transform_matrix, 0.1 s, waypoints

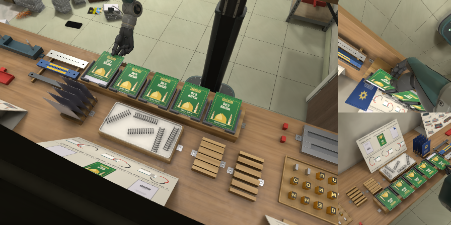R 355 -422 66, 100 0 -4, -4 0 -100, 3, tips 15 39 124, 24 57 125, 7 56 125, -10 42 56, -22 42 51. Base. Camera 935 83 817, -46 -18 -87, -38 93 1
matrix: 0.004 -0.039 0.999 0.355 -1.000 0.004 0.004 -0.422 -0.004 -0.999 -0.039 0.066; gripper: 0.003; thumb: 0.015 0.039 0.124; index: 0.024 0.057 0.125; middle: 0.007 0.056 0.125; ring: -0.010 0.042 0.056; little: -0.022 0.042 0.051
base: 0.000 0.000 0.000

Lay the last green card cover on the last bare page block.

matrix: 0.000 -0.042 0.999 0.355 -1.000 0.005 0.000 -0.421 -0.005 -0.999 -0.042 0.066; gripper: 0.010; thumb: 0.015 0.034 0.124; index: 0.024 0.059 0.125; middle: 0.007 0.059 0.125; ring: -0.010 0.040 0.061; little: -0.022 0.041 0.055
base: -0.001 0.000 -0.001
